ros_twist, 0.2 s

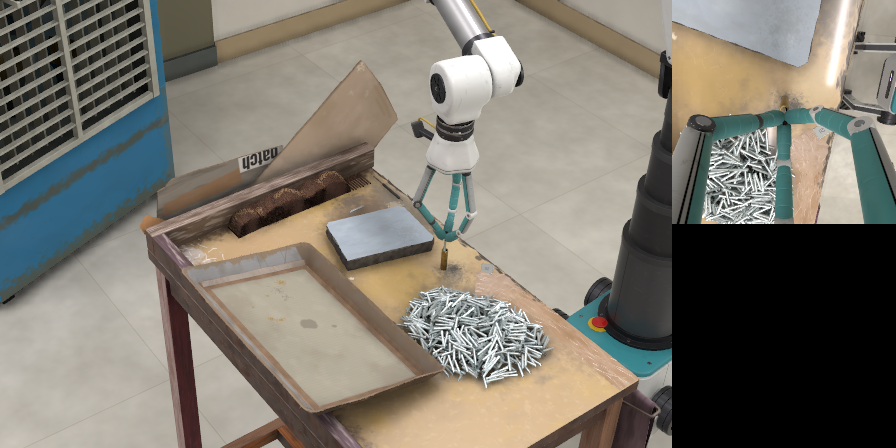R 572 -78 79, 1 1 -100, -87 49 0, 0, tips 0 -6 199, 6 3 199, -6 3 199. Camera 1634 911 1225, -50 -61 -62, -77 64 1

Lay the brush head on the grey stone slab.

twist: {linear: {x: -0.002, y: -0.032, z: 0.073}, angular: {x: -0.09, y: -0.20, z: 0.09}}
gripper: {position: 0.002}
thumb: {thumb_x: 0.000, thumb_y: 0.000, thumb_z: 0.000}
index: {index_x: 0.000, index_y: 0.000, index_z: 0.000}
middle: {middle_x: 0.000, middle_y: 0.000, middle_z: 0.000}
